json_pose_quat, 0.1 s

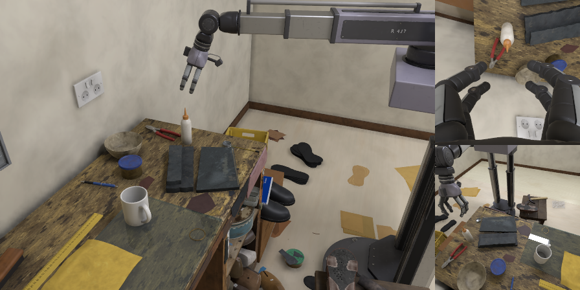R 841 227 259, 32 9 -94, -28 96 0, 59, tips 18 -38 147, 18 37 147, -18 37 147, -18 -37 147. Camera 244 1402 822, 32 -78 -54, -93 -38 0
{"arm": {"position": [0.841, 0.227, 0.259], "rotation": [0.167, -0.139, 0.976, 0.023], "gripper": 0.059, "thumb": [0.018, -0.038, 0.147], "index": [0.018, 0.037, 0.147], "middle": [-0.018, 0.037, 0.147], "ring": [-0.018, -0.037, 0.147]}}

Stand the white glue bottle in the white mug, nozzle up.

{"arm": {"position": [0.841, 0.227, 0.233], "rotation": [0.174, -0.139, 0.975, 0.024], "index": [0.018, 0.038, 0.147], "middle": [-0.018, 0.038, 0.147], "ring": [-0.018, -0.038, 0.147]}}
